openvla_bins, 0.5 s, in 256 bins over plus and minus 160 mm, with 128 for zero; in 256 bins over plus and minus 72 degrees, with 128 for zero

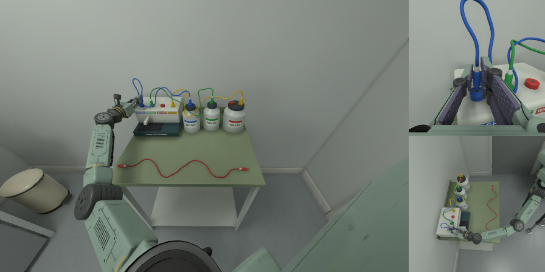R -388 -219 800, 28 -64 72, 96 17 -21, 12. Base. Head -30 41. Camera 557, 0 -75 -66

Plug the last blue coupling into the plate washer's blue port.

129 144 143 125 128 129 1 128 128 128 128 128
